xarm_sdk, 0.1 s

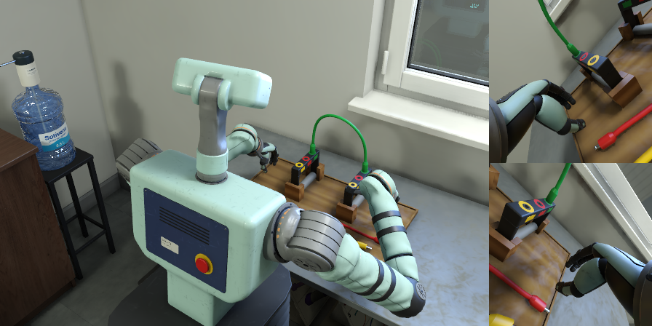R 539 -224 110, 9 0 -100, 99 -11 9, 31, tips 13 17 104, 18 61 105, 4 62 105. L 545 185 109, 12 -1 -99, -99 3 -12, 32, tips 13 -17 104, 17 -61 105, 3 -61 105. Base. Camera -595 -571 1092, 65 49 -58, 58 -81 -3
right.set_servo_cartesian([539.0, -224.0, 109.5, 174.7, -0.8, 83.9])
right.set_gripper_position(331)
right.move_thumb(12.9, 17.5, 104.4)
right.move_index(17.6, 61.3, 105.2)
right.move_middle(3.8, 61.8, 105.1)
left.set_servo_cartesian([544.8, 184.7, 109.0, -173.0, -0.3, -91.9])
left.set_gripper_position(335)
left.move_thumb(12.9, -16.9, 104.1)
left.move_index(17.4, -61.4, 105.4)
left.move_middle(3.1, -61.3, 105.0)
base.move(0.0, 0.0, 0.0)

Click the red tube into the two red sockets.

right.set_servo_cartesian([523.2, -227.5, 93.1, 173.0, 8.3, 82.8])
right.set_gripper_position(334)
right.move_thumb(13.1, 16.8, 104.2)
right.move_index(17.6, 61.5, 105.2)
left.set_servo_cartesian([529.1, 185.6, 91.6, -172.3, 8.7, -92.3])
left.move_thumb(12.8, -16.7, 104.1)
left.move_index(16.9, -61.1, 105.1)
left.move_middle(3.6, -61.3, 104.5)
base.move(0.1, 0.0, 0.0)
